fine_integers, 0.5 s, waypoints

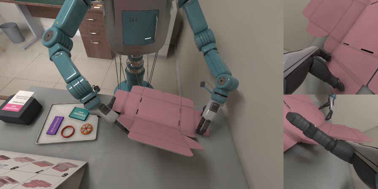R 632 -217 793, 29 -5 -95, 55 82 13, 96, tips 122 1 31, 26 142 98, 5 154 102. L 654 215 756, 3 -1 -100, -77 63 -3, 94, tips 16 8 124, 21 -101 126, 4 -101 126. Base. Camera 886 -166 1333, -61 17 -77, 21 98 5
63165,-21655,79260,8483,27124,645,9600,12179,83,3130,2631,14225,9824,455,15359,10157,65418,21522,75591,-13327,28201,-396,9363,1552,781,12440,2091,-10106,12576,430,-10058,12585,0,0,0

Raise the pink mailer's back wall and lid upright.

57985,-16392,85037,7042,28252,238,9600,12177,73,3119,2817,14726,9240,455,15290,10214,65066,21737,73986,-13456,28354,8,9201,1358,296,12536,2090,-10114,12582,130,-10758,12585,-2,-1,-1
